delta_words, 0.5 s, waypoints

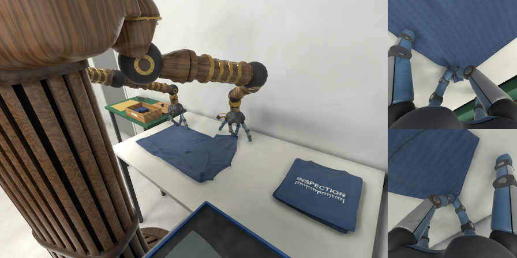R 229 673 1154, 2 100 2, 70 -3 72, 0, tips 0 -6 179, 128 0 172, 2 9 181, -116 0 177. L -184 673 1388, 1 100 1, -74 2 -67, 0, tips 0 7 179, 118 0 177, 0 -11 180, -125 0 173. Base. Camera 694, -4 47 88, 100 8 0

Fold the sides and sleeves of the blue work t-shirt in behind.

R left 4 up 36 near 9 tipaway 0t500525483i500500500m498462472r500500500 L left 8 up 20 away 1 ccw 2t500476484m500536473r496500497 B500500500
